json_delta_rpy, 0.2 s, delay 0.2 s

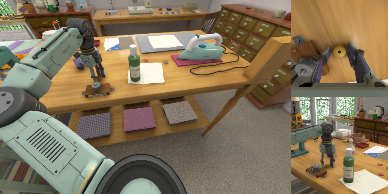R 765 204 18, 0 0 -100, 96 -27 0, 50. Base. Camera 235 -8 414, 67 -7 -74, -10 -100 0

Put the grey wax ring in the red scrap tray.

{"arm": {"position": {"x": -0.1, "y": 0.1, "z": 10.4}}}
